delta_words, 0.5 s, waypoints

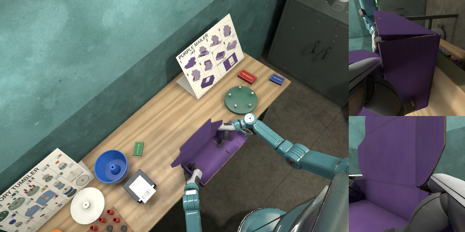R 63 1240 470, -58 58 -57, -81 -45 38, 67, tips 24 9 124, 21 93 126, 4 89 126. L -77 1227 313, -54 64 55, -71 1 -71, 5, tips 14 -39 122, 21 -59 124, 4 -59 123. Base. Camera 2067, -10 89 45, 99 11 0

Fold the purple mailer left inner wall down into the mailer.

R down 7 near 1 tipaway 0 open 4t492496500i500499500m500500500 L down 23 away 1 tipnear 1 close 4t503495499i500499500m500501499 B500500500
